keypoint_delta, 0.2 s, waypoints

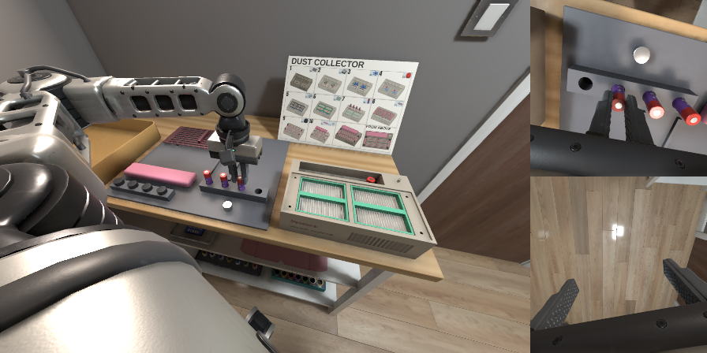R 598 132 -89, 0 100 0, -4 0 100, 110. L -66 329 336, 0 100 0, -97 0 24, 17. Base. Head 37 44. Camera 1223, 0 69 72, 100 0 0

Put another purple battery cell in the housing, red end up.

R500500500500499499499499499 L507448500509501499492501503
